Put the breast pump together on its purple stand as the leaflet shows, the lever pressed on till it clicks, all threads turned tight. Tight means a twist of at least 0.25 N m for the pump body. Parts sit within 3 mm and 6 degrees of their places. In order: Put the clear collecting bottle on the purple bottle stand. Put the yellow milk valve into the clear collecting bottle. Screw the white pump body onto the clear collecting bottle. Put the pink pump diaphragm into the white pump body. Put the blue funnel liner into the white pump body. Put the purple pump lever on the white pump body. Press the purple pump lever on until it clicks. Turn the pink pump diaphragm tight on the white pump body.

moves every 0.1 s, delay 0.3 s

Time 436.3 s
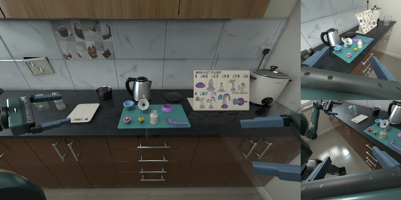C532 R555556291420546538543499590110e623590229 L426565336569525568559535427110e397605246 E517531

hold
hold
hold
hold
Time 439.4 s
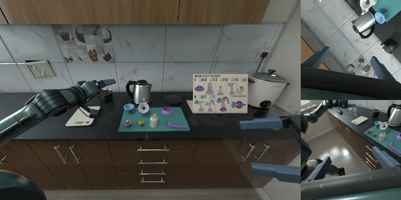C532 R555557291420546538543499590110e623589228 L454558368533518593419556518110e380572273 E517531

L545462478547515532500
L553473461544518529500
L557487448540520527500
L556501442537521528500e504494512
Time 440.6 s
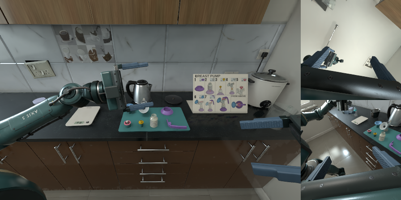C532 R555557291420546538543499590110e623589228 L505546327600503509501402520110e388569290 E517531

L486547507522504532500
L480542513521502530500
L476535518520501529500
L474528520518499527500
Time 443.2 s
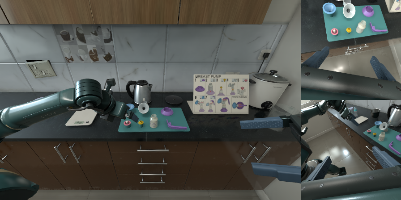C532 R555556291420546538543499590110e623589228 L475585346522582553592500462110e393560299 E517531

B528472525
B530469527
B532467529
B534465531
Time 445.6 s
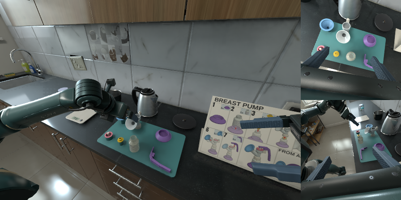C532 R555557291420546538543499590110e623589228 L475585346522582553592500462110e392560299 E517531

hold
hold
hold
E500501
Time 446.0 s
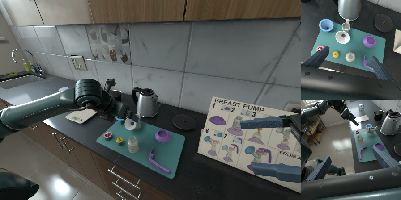C532 R555556291420546538543499590110e623589228 L475585346522582553592500462110e392560299 E517531

E502515
E504538
E507559
E507560
hold
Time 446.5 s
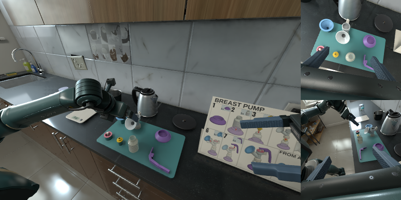C532 R555556291420546539543499590110e623589228 L475585346522582553592500462110e393560299 E517532

hold
hold
hold
hold
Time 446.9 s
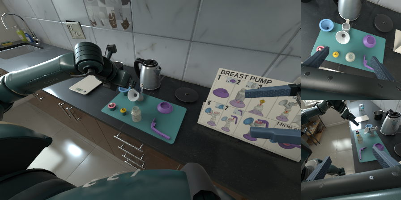C545 R557551291421546541546499589110e623583226 L479580348524582552591500459110e395554304 E519544

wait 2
L500504499500500500497
L501510497499499500500
L501520493499498500490
L502528490499497501480
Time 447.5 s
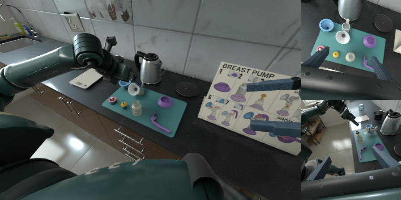C547 R557550291421546541546499589110e623583226 L479579348524582552591500459110e395554304 E519546

L502537487498497501500
L503541486498496501489
L503539486498496501500
L503533488498497501497
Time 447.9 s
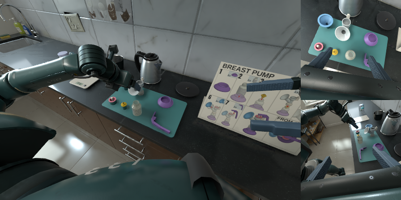C547 R557550291421546541546499589110e623583226 L479586345522582552592500461090e395556304 E519546

L502524491
L501515495499499500500
L500506498
L500502499
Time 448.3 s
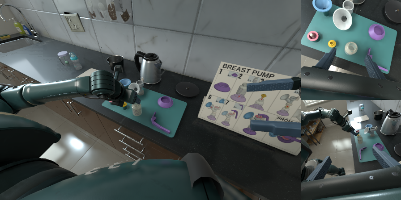C547 R557550291421546541546499589110e623583226 L481603339518584550594500466076e396564303 E519546

hold
hold
L501505503
L502511506
L504520512
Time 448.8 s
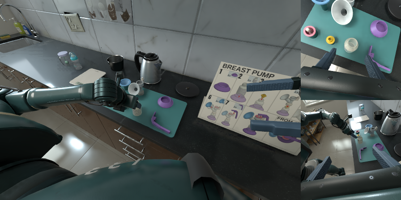C547 R557550291421546541546499589110e623583226 L481606338518585550594500466076e396564303 E519546

L506527516
L506528517
L505525515e509507504
L505520512e507505504
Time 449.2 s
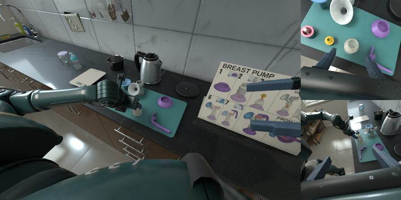C547 R557550291421546541546499589110e623583226 L482610341518585550594500466076e397566303 E519546

L504517511e506507502
L503514508
L502511507
hold
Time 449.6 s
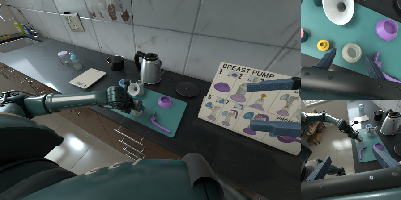C547 R557550291421546541546499589110e623583226 L484621347518585550594500466076e401570304 E519546

L500502501
hold
L500500500500500500492
hold
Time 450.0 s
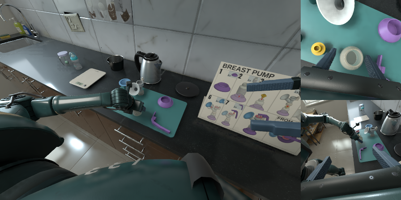C547 R557550291421546541546499589110e623583226 L485626350518585550594500466076e403573304 E519546

hold
L500500500500500500492
hold
L500500500500500500492
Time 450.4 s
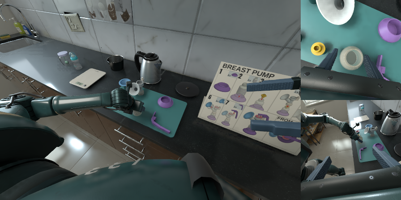C547 R557550291421546541546499589110e623583226 L485626350518585550594500466068e403573304 E519546

hold
L500500500500500500492
hold
hold
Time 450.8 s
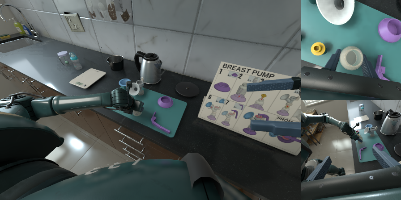C547 R557550291421546541546499589110e623583226 L485626350518585550594500466052e403573304 E519546

hold
L499500500500500500492
hold
L500500500
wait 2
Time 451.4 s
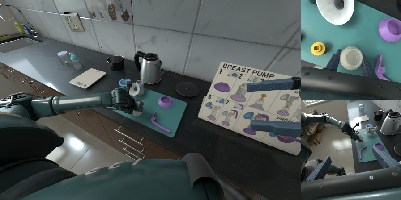C547 R557550291421546541546499589110e623583226 L485626350518585550594500466048e402572304 E519546

L500495500
L502489501
L510484504
L521483508
L533484513
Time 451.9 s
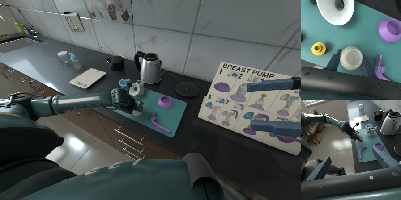C547 R557550291421546541546499589110e623583226 L485624350518585550594500466048e402572304 E519546

L541485515
L541487515
L536489513
L525492509
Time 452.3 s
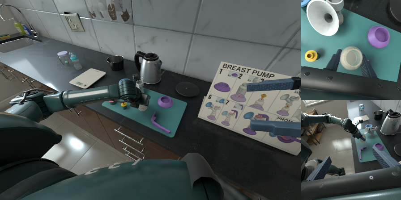C547 R557550291421546541546499589110e623583226 L498617354518585550594500466048e414574312 E519546

L516495506
L507498503
L502499501
hold
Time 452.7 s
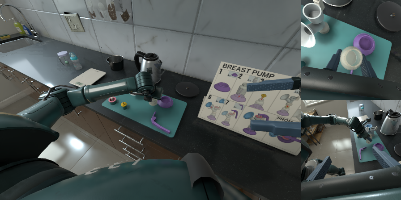C547 R557550291421546541546499589110e623583226 L508614358518585550594500466048e425575316 E519546

hold
L506501503
L512503508
L522504513
L529505517
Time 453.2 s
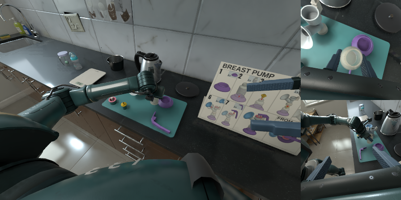C547 R557550291421546541546499589110e623583226 L510614359518585550594500466048e427576317 E519546

L532506519499500500500
L529507519
L519510512500500499500
L509513506
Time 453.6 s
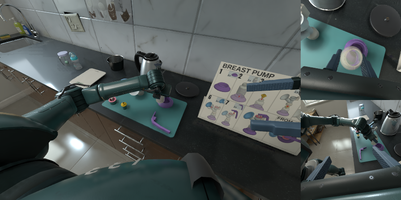C547 R557550291421546541546499589110e623583226 L521616366518585549594500466048e439576320 E519546

L502515502
L501514501
L500513500
L500512499
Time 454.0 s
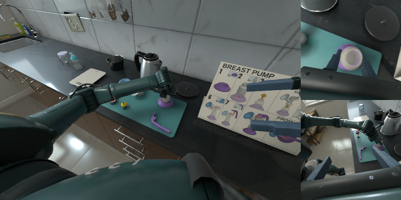C547 R557550291421546541546499589110e623583226 L526620369518585549594499466048e445577320 E519546

hold
L500502499
hold
hold
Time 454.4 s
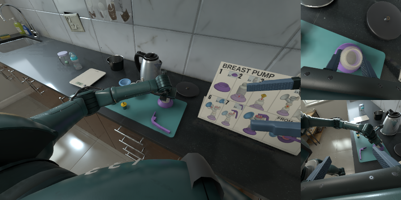C547 R557550291421546541546499589110e623583226 L527625369518585550594499466048e445579319 E519546

L500501500499500500518
L500500500
L500498500
hold
hold
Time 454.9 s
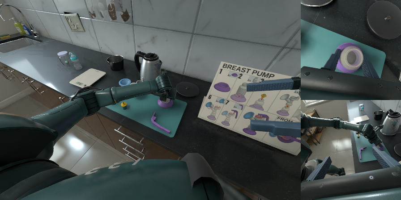C547 R557550291421546541546499589110e623583226 L527625369518585549594499466063e445579319 E519546

hold
L499495498
L497488494
L495477490e492490504
L493468487500500500495
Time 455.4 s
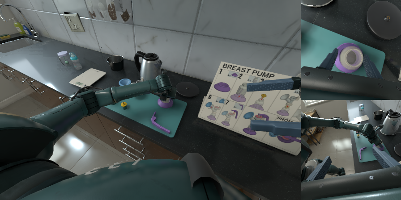C547 R557550291421546541546499589110e623583226 L527625369518585549594499466066e445579319 E519546

L489459487
L483455490500500500492
L474457491500500500494
L466463490500500500492
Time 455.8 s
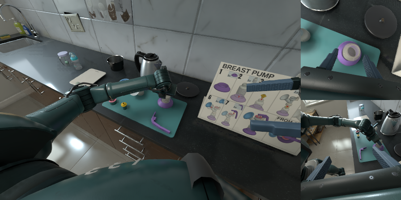C547 R557551291421546541546499589110e623583226 L523612364518585549594499466061e440575321 E519546

L456477489
L450489488500500501495
L447498487
L446500487500500500494
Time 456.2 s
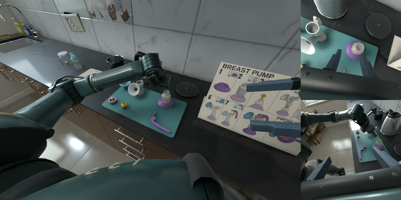C547 R557551291421546541546499589110e623583226 L513598361519585550594499466049e432570322 E519546

L446501487500500500500
L446502487500500501495
L448506487
L451512488500500500495
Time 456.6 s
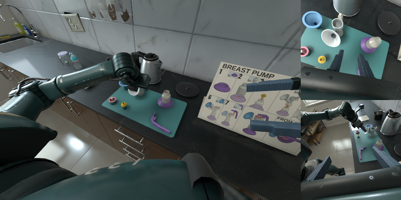C547 R557551291421546541546499589110e623583226 L491596355519585550594499466038e412567314 E519546

L461522490
L472528493
L483525496500501501500
L489517498
